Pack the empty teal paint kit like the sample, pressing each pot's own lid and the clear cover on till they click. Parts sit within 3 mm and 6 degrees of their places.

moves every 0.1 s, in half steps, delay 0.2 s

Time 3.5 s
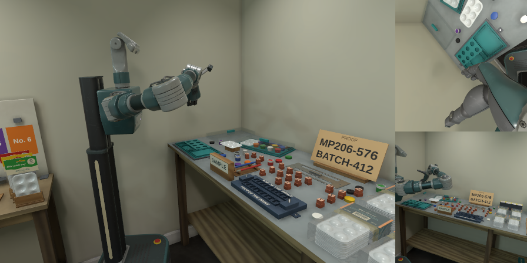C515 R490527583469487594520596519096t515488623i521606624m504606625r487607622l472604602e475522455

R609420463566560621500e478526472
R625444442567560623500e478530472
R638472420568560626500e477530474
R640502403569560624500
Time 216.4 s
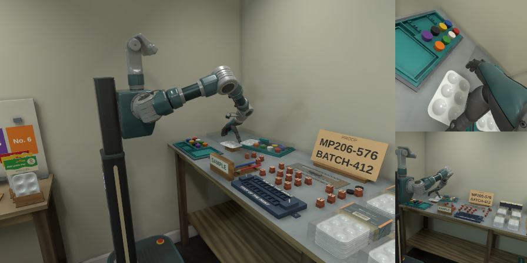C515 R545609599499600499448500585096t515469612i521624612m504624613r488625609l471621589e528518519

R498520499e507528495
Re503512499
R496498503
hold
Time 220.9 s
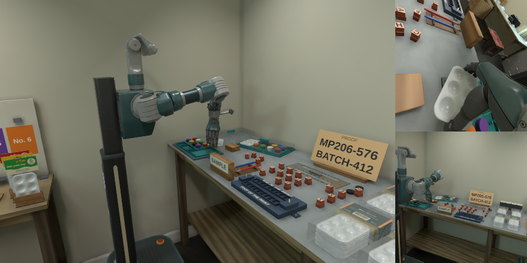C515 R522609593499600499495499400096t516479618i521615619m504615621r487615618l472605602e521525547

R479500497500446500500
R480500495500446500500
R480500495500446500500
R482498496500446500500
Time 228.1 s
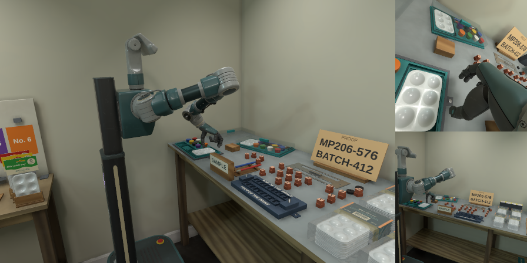C515 R518607568499600500600501499058t515513624i523587625m506586625r490540566l479539559e528517504

R569498398498568499500t500508500i500488500m500488500e490536404
R570500396498570499500t500508500i500488500m500489500
R570500396500568500500t501500500i500499500m501500500
R569500398500568500500t501506499i500497499m500498499r500500498l500500499
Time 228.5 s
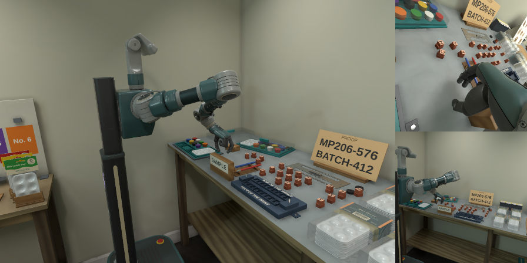C515 R533607547500600500588500453031t515525624i523572626m506570625r490540566l479539559e526522485

R565500402498564499500t500502500i500495500m500496500r500501500l500500501
R558502412498558499500i500497500m500498500r500500501l501500500
R545506433498540499500t500506498i500495499m500496499r500500498l500500498
R531506455498522499500t500499500i500499500m500500501r500499500l501500500e490502480
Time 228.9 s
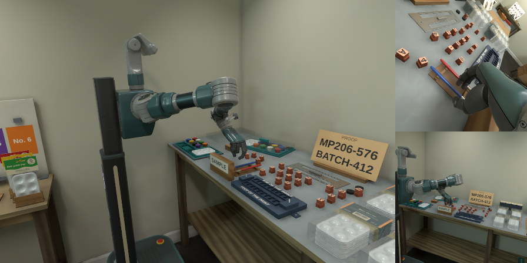C515 R547607527499600500557500418021t515530624i523566625m506566625r490541566l479539559e521525472

R513504477498508499500t500503500i500497500m500498500r500500499l500501500
Rt500497501i500500501m500500501r500500501l500500501
R497498501t500502500i500498500m500498500
Rt500498501i500501500m500500501r500500501
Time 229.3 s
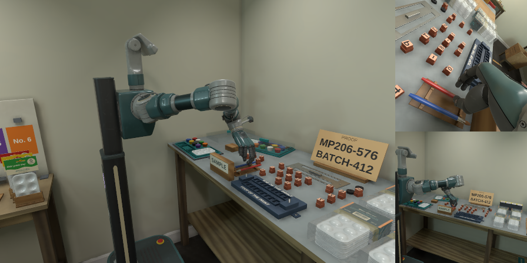C515 R553608518499600500544500410017t515532624i523563625m506564625r490540565l479539559e520526470

Rm501500500
Rm500501500
hold
R499498502
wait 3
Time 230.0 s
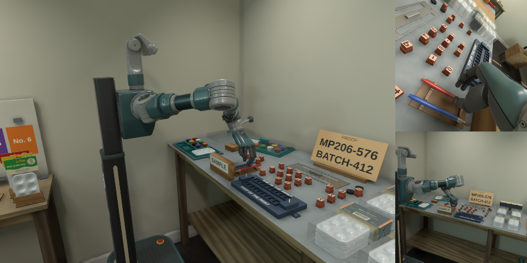C515 R554608518500600499544500410020t515530625i523564625m506565626r490540566l479539559e520526470

R496522503
R496544503e510532507
R498550504e509538504
R497538501e505528503
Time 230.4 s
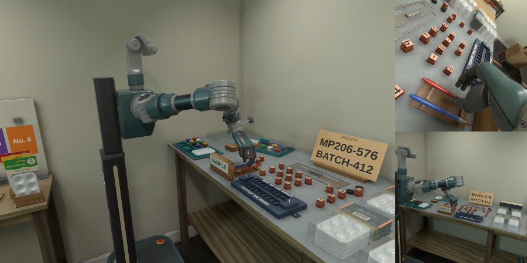C515 R553612519499600499544500410020t515530625i523564625m506565626r490540566l479539559e521528471

R497520501e503516499
hold
hold
hold
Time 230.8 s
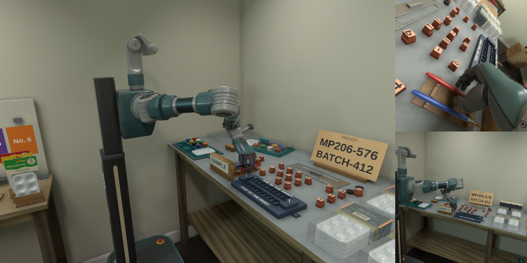C515 R554617519500600499544500410020t515530625i523564625m506565626r490540566l479539559e522532471

Rt500504500i500497500m500497500
Rt500506500i500495500m500495500
Rt500506500i500495500m500494500
Rt500506500i500495500m500494500
Rt500506500i500495500m500494500
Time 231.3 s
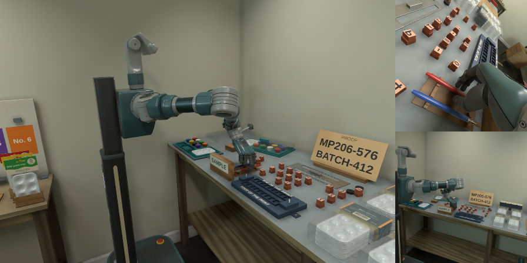C515 R553618519500600499544500410012t515534625i523560626m506561626r490540566l479539559e522532471

Rt500501500m500499500
Rt500506498i500498499m500497498
Rt501511496i499496498m500495497r500501498l500500498
R497496501t501514495i499495498m500494497r500500497l501500497
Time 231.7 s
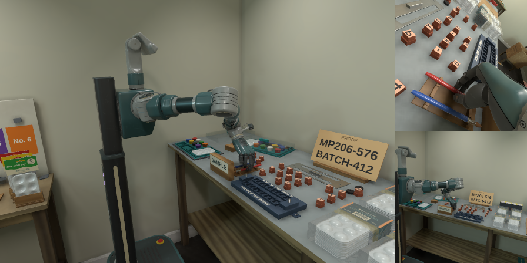C515 R553617519500600499544500410007t515535626i524557626m506558626r490540566l479539559e522532471

R497472501r500500497
R497442501t501512496i499494498m499494497r500500497l501501497
R496410503r500500497
R493392505500504500500r500500497l500500498
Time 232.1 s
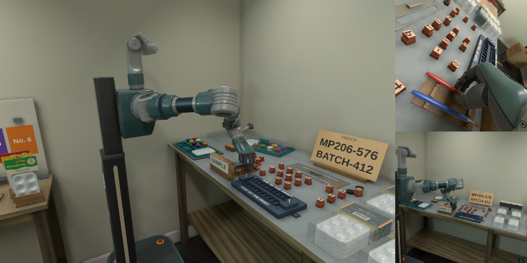C515 R553614519499600499544500410005t515537625i524558626m507558626r490540563l479539556e521530470

R485388517500516500500r500500497l500500498
R476394533500530500500e503456526
R460412556500536500500r500501498l500501498e513444555
R446434576500538500500e515428580
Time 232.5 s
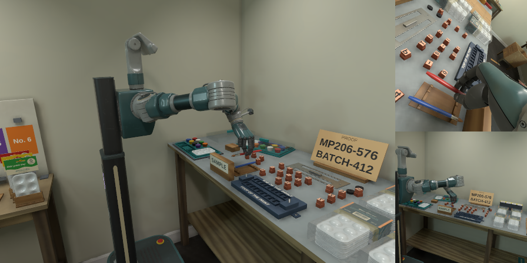C515 R552593521500600500538500407005t515537625i524558626m506557625r490540559l479540553e519522470

R435462589499538502500e518432597
R431482593499538502500r499501499l500501499e518452602
R430494595500538500500e513460606
R429500597500538500500e508470604
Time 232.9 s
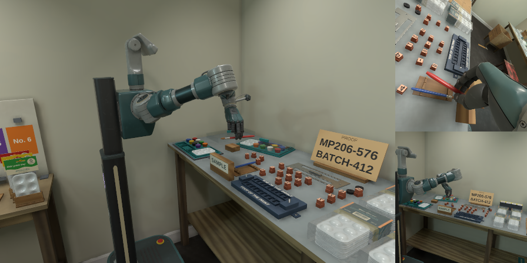C515 R541581536500600499512500401005t515537625i524558626m506557625r490541558l479541552e522509488

R428502599500538500500r500501499e507482601
R428502599502538501500e505496596
R429502597502538501500e502502592
R429502597502538501500e497504590
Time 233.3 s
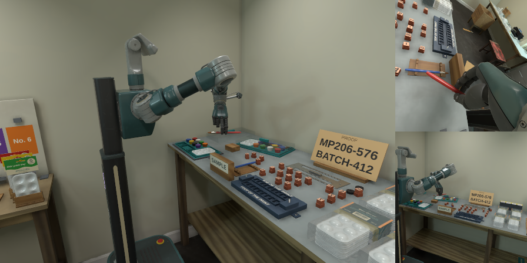C515 R527581555500600499486499401005t515537625i524558626m506557625r490542556l478542551e523504509

R428502599502536501500
R428502599502536501500
R428502599502538501500e493522579
R428502599502538501500
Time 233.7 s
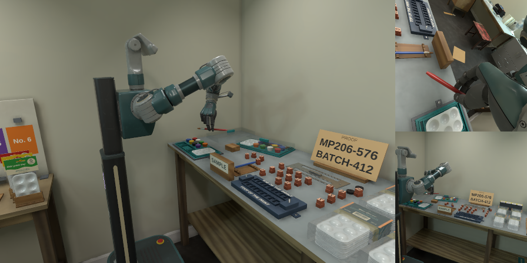C515 R512581574500600499462499408005t515537625i524558626m506557625r490542556l478542551e522505527

R429504597502538501500
R429508597502538501500
R429518597502538501500
R433532594502538501500e481540573
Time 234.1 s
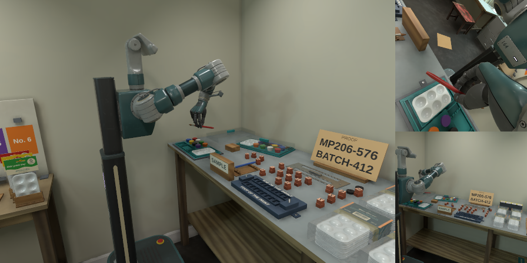C515 R498581593500600499439499421005t515537625i524558626m506557625r490542556l478542551e518509542

R439552586500538500500e493572561
R447570574500538500500e504600546
R460590556502538501500e514620527
R472598540503534499500e514624513
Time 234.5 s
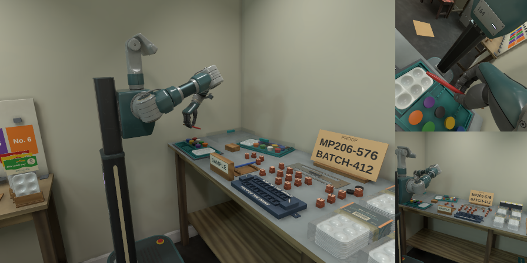C515 R485588611500600498420499439005t515537625i524558626m506557625r490542556l478542551e516521555

R483588521503522499500e510606503
R492566507503510499500
R497536501
Re501520498
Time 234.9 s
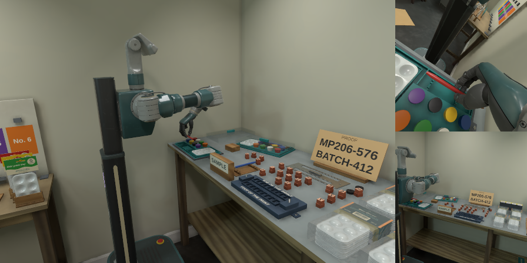C515 R480606619500600499410499456005t515537625i524558626m506557625r490542556l478542551e518541557

R498502499500500500500
R498500499
R498502499
R496514498e501522494
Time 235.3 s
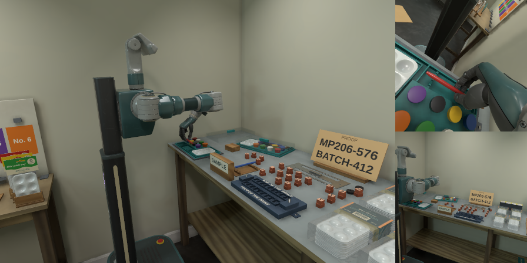C515 R480609618500600499410500456005t515537625i524558626m506557625r490542556l478542551e518544556

R498528495500502500500e502544492
R498532495t501511496i498493497m500495498r500501499e500544496
R499528497e497534501
R498520499e496528503
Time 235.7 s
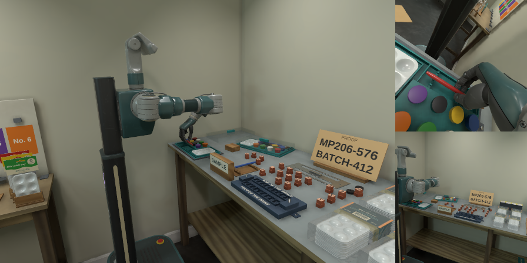C515 R480613618500600499410499457005t515537625i524557626m506557625r490542556l478542551e518550555

R497516501e496526498
R498510499500500500500
hold
hold
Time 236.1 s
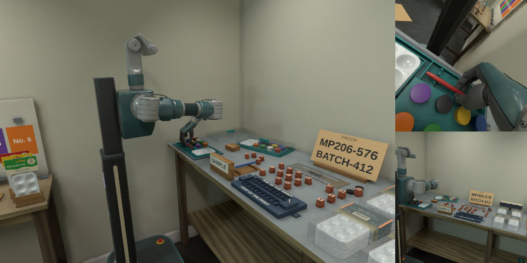C515 R480617618500600499410499457005t515537624i523557625m506557626r490543556l478542551e517554555

hold
Rt500505499i500497499m500497499
Rt500499500i500499500m500499500
Ri500501500m500501500
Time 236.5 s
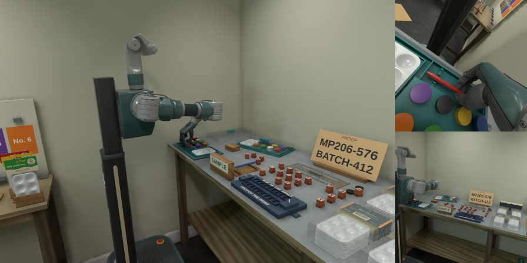C515 R480617618500600499410499457005t515538624i523558625m507558626r490543556l478542551e517555555

Rt500498500i500501500m500502500
Rt500497500i500502499m500502499
Rt500496500i499502499m500502499
Rt500492501i500506500m500505500r500498504l500500502
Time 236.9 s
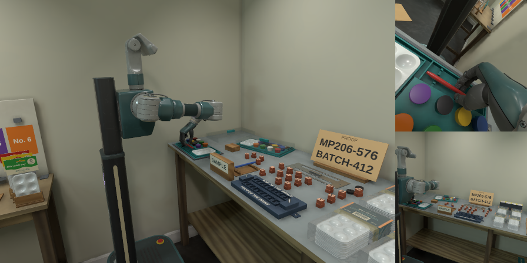C515 R480617618500600499410499457008t515537624i523560626m507560626r490543556l478542551e517554555

Rt500490501m500504500l500499503
Rt500489501i501502501m500502500r500498507l501498506
Rt500489501i500499500
R503486499t500489502r500500504l500500503e502502496
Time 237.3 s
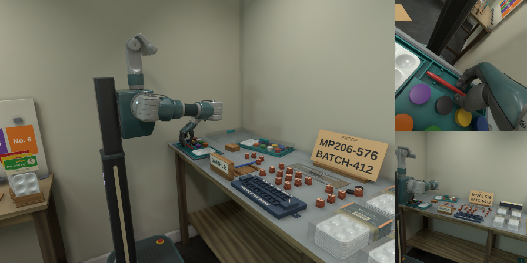C515 R480617618500600499410499457015t515535623i523565625m507565626r490541559l478541553e517555555

R504462495t499488502r500500502l500500502e506494492
R520450472500488500500t499492502r500500502
R541452438500468500500t500503500
R564466409500452500500t500506500l500500501
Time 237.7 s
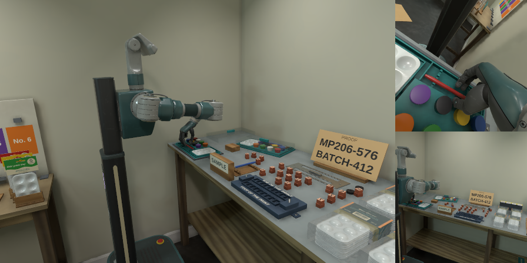C515 R481612617500600499410499457025t515524625i523564625m507565626r490541565l478540558e519553553

R574482396500446500500t501505499
R579494391500444500500e532470429
R579500391498442499500e527444433
R579500391498442499500e520412434
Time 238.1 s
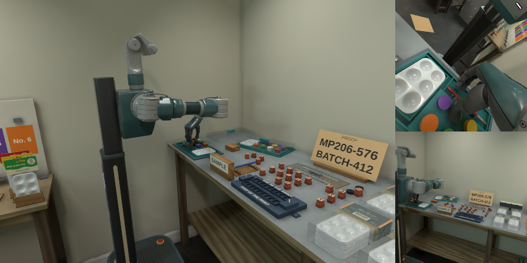C515 R494607599500600500429500430020t515529624i523564625m507565626r490541566l478540559e526547540

R579498391498442499500e513408435
R579498391498444499500e507412430
R577500390498444499500e504440427
R579500391498444499500e504464413
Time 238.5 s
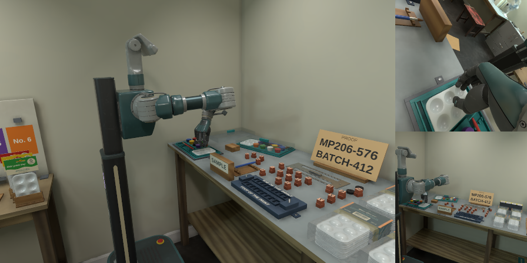C515 R511607577500600500462500408020t515530624i523564625m507565626r490541566l478540559e530530525

R579500391497442501500e501478401
R579500391498442499500e495484394
R579500391498442499500e487482388
R575500394498444499500e481490387
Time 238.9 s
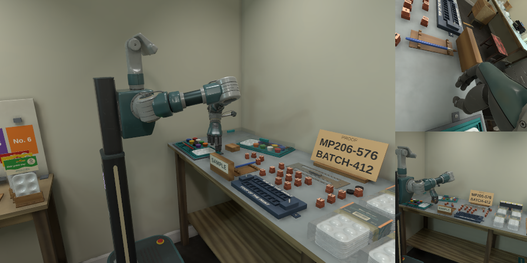C515 R528607555499600500501500400020t515530624i523564625m507565626r490541566l478540559e530524506

R573502399498446499500e475504386
R561504414499458497500
R545506437499474497500
R526506464
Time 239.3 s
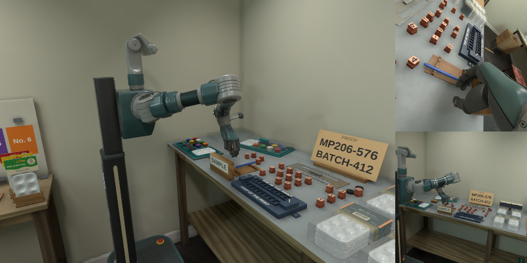C515 R543607534499600499538500407020t515530624i523564625m507565626r490541566l478540559e525524483

R511504485
hold
R498500499500500500500
hold
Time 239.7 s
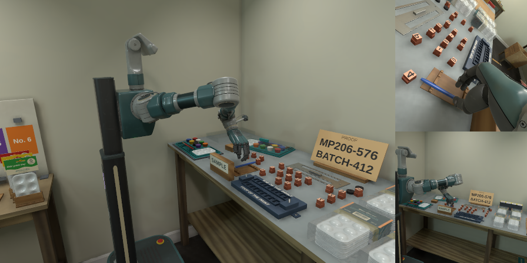C515 R549608527499600499544499410020t515530624i523564625m507565626r490541566l478540559e524524478

R497498501
R498510504
R499532506
R499546506
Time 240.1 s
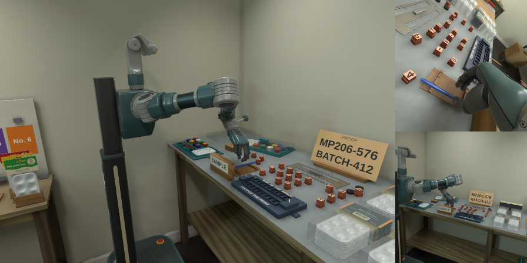C515 R549608527499600499544500410020t515530624i523564625m507565626r490541566l478540559e524525478

R500544504
R497528501
R497512501
R497502501
